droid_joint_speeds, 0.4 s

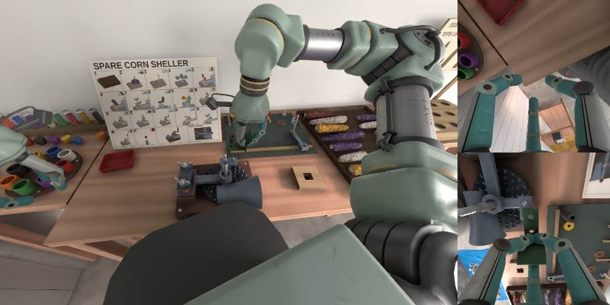R joints 115 48 -91 124 -103 111 -90, 380 -191 129, 2 5 -100, 65 -76 -3, 1, tips 0 -7 146, 6 2 146, -10 6 147. L joints 123 55 -100 118 -106 118 -83, 395 267 148, 1 0 -100, -27 -96 -1, 45, tips 0 30 146, 27 -15 147, -26 -16 146. Torso joints 194. Base. Head -22 47. Camera 98 -29 429, 63 -26 -73, -37 -93 0

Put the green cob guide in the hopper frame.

[-0.01, 0.00, -0.01, 0.00, -0.01, 0.00, -0.01, 1.00, 0.000, 0.000, 0.000, 0.000, 0.000, 0.000, 0.000, 0.000, 0.000, 0.00, 0.00, 0.00, 0.00, 0.00, 0.00, 0.00, 0.68, 0.000, 0.000, 0.000, 0.000, 0.000, 0.000, 0.000, 0.000, 0.000, 0.000, 0.000, 0.000, 0.000, 0.00, 0.00]
